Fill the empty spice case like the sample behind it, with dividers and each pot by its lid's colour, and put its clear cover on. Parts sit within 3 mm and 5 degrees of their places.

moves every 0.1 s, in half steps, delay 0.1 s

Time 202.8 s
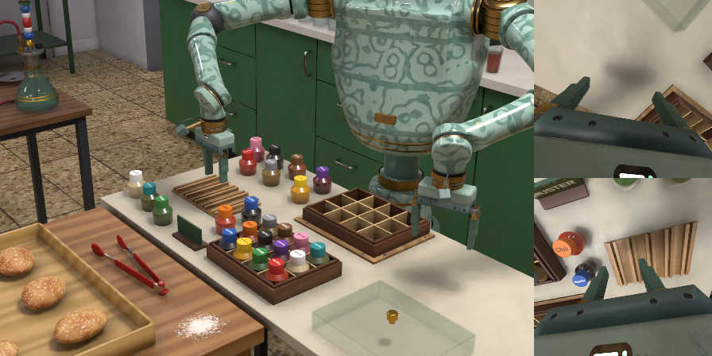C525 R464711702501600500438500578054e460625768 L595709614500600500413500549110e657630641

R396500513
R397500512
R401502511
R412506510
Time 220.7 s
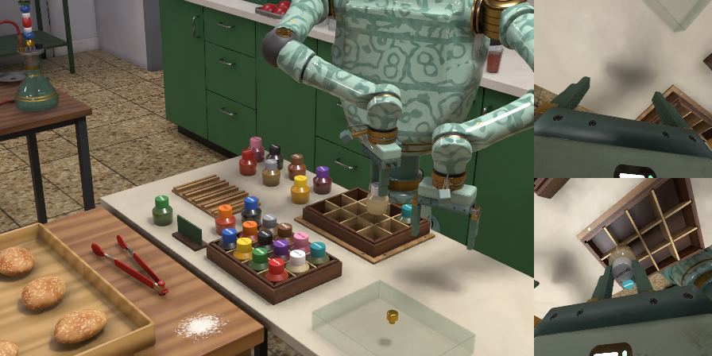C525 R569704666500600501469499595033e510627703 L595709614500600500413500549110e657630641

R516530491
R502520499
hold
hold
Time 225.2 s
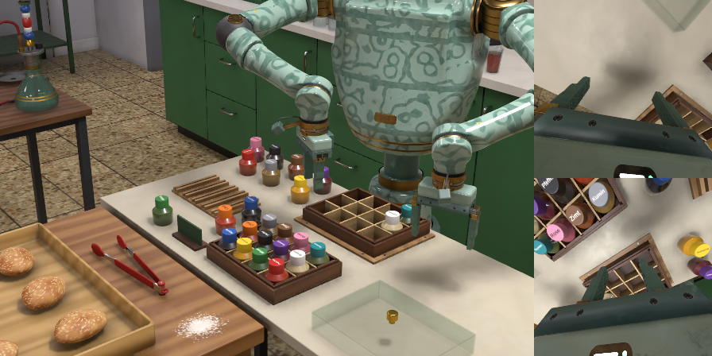C525 R525701672501600500469501595055e480623722 L595709614500600500413500549110e657630641

R393500520
R391500520
R391500518
R393500518
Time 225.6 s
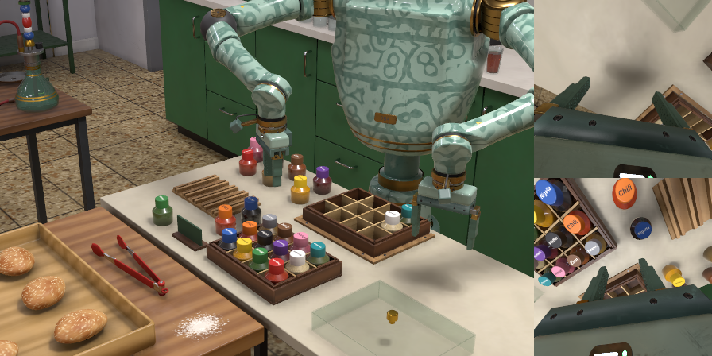C525 R500701676501600500469500595055e469622736 L595709614500600500413500549110e657630641

R393498518
R393500520
R393500520e485494535
R393500518
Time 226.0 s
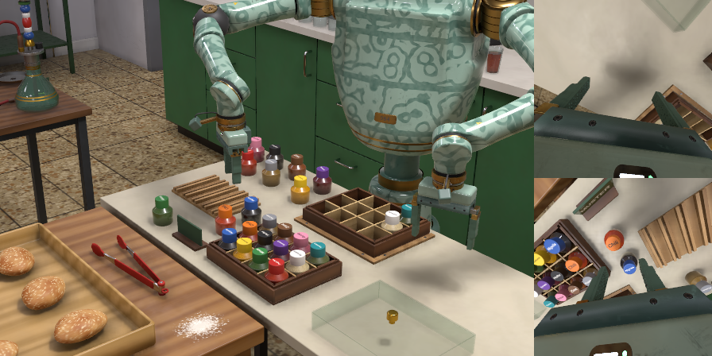C525 R476701681501600500469500595055e464622747 L595709614500600500413500549110e657630641

R391498518
R391502520
R393508518
R399524518
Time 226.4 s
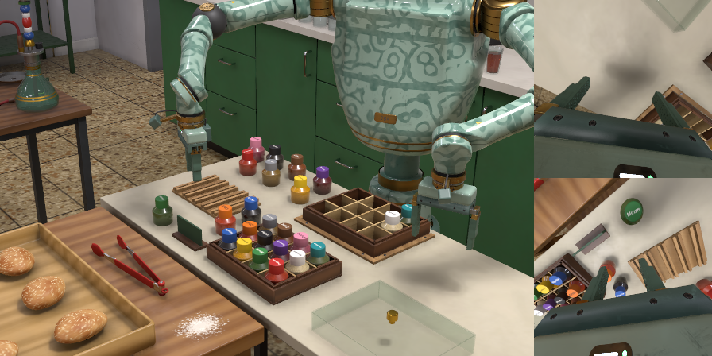C525 R452701685501600500469500595055e462622752 L595709614500600500413500549110e657630641

R413544514
R436554510
R470550504
R492536500
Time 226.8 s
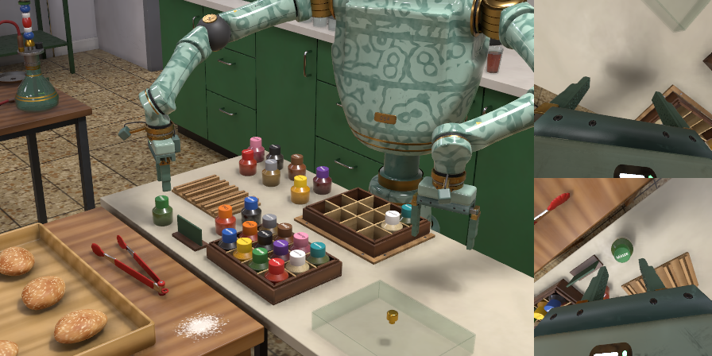C525 R435711688501600500469500595055e465629749 L595709614500600500413500549110e657630641

R500516500
hold
hold
hold
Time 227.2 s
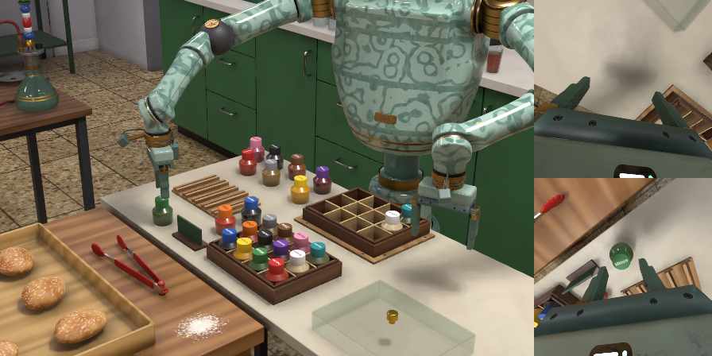C525 R434715688501600500469500595055e466632747 L595709614500600500413500549110e657630641

hold
R502498499
R501498498
R502498499
R502498499
hold
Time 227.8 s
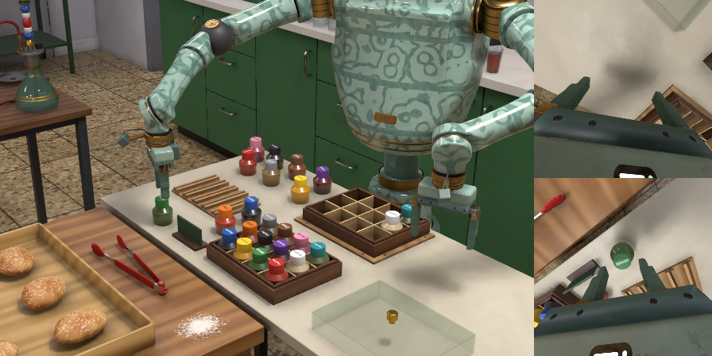C525 R435714688501600500469500595055e466632747 L595709614500600500413500549110e657630641

hold
R498514499
R495528497
R495532497
R498528499
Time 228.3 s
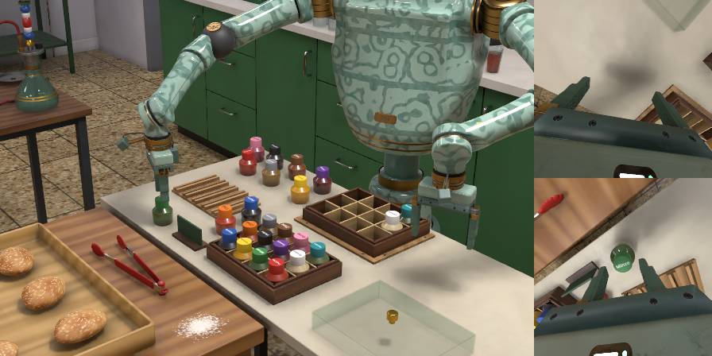C525 R434718687501600500469500595055e468634744 L595709614500600500413500549110e657630641

R500520500
R501510502
R501502502
R500500500
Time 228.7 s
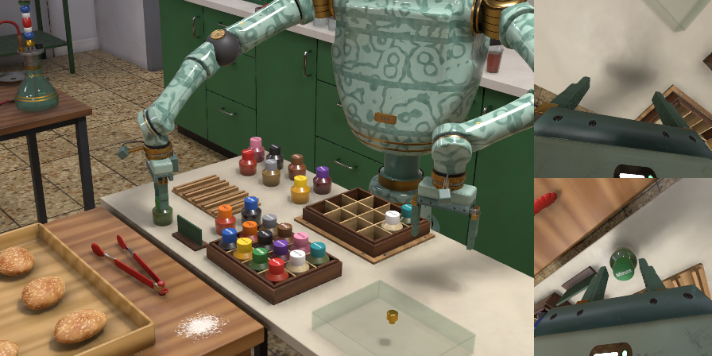C525 R434722687501600500469500595055e471637741 L595709614500600500413500549110e657630641

R500500500
R502500499500500500460
R500498500500500500460
R501498502500500500466
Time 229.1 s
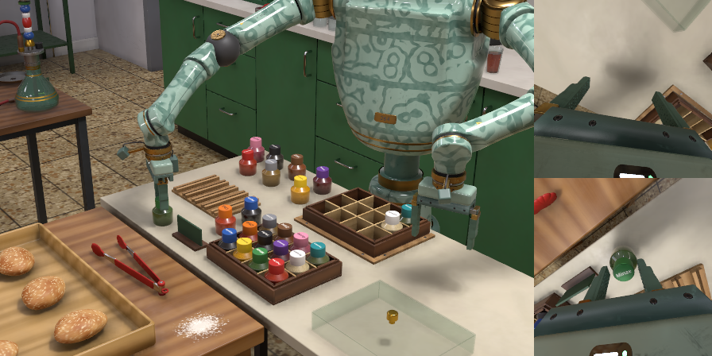C525 R434722687501600500469500595034e471637741 L595709614500600500413500549110e657630641

hold
R500496500
R502480499
R506460498e476468519
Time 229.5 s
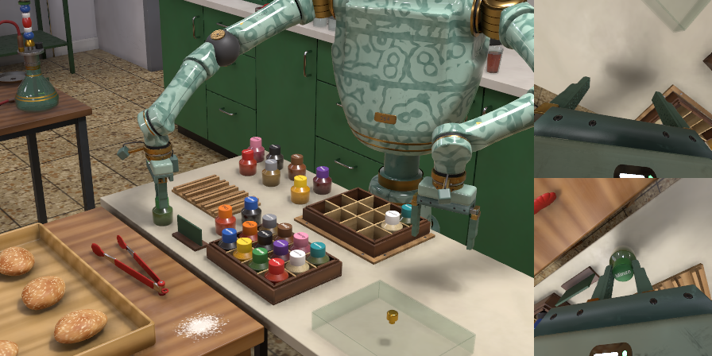C525 R434722687501600500469500595033e471637741 L595709614500600500413500549110e657630641

R518436499e467450532
R538420495
R564424490
R588444488
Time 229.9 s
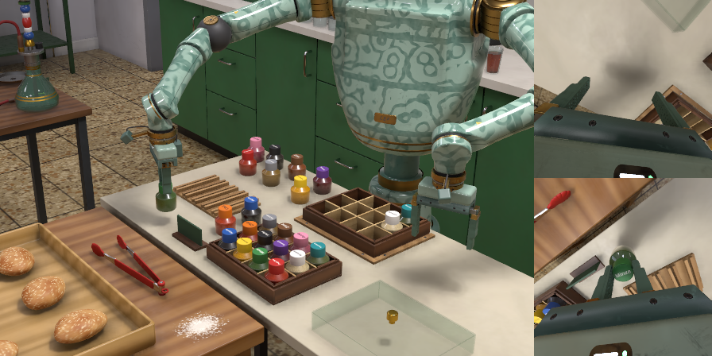C525 R438710686500600500469500595033e465628748 L595709614500600500413500549110e657630641

R600466484
R605482483
R605492483
R609496482e507492475
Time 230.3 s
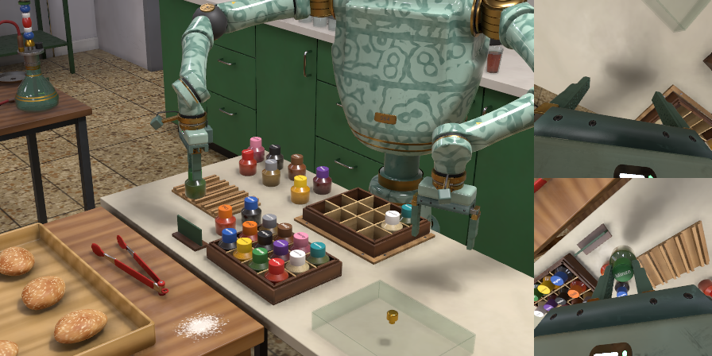C525 R458701683500600500469500595033e463622751 L595709614500600500413500549110e657630641

R609498480e511492466
R607498482e516498460
R607498482e519500457
R605498483e524500452
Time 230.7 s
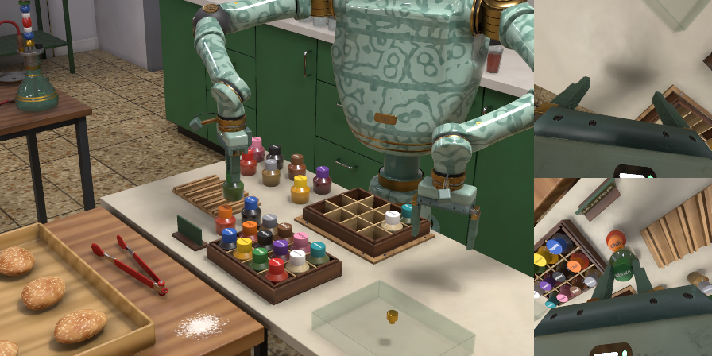C525 R482701678500600500469500595033e465621744 L595709614500600500413500549110e657630641

R605500483
R605500483
R605498483
R605498483
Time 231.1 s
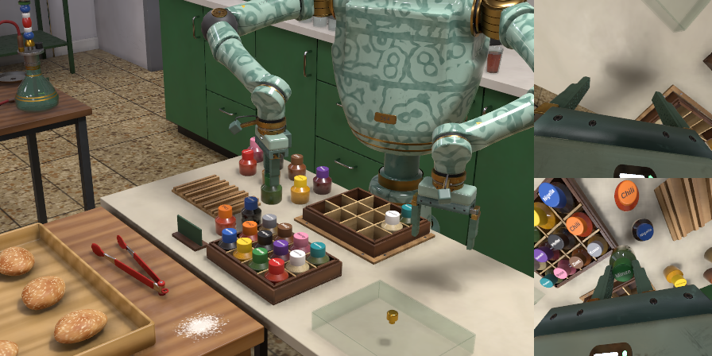C525 R506701674500600500469500595033e471622733 L595709614500600500413500549110e657630641

R605498483
R607498482
R605500483
R603504483
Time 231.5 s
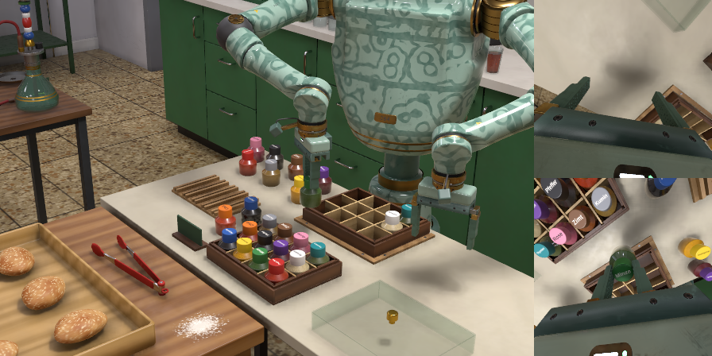C525 R529701670501600500469500595033e482623720 L595709614500600500413500549110e657630641

R599516482
R587528484
R560534491
R528532496498500501500
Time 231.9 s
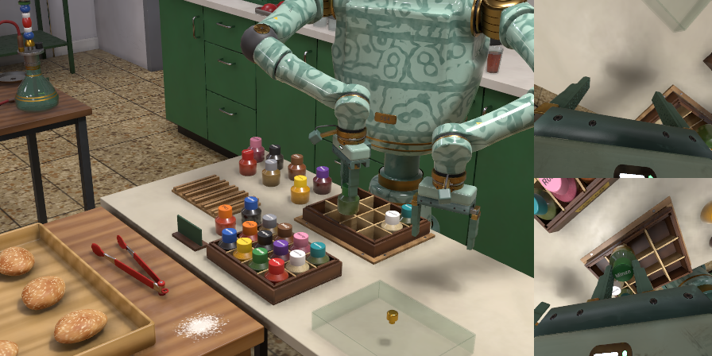C525 R551705666501600501469499595033e497627709 L595709614500600500413500549110e657630641

R506520500
hold
hold
R500498500
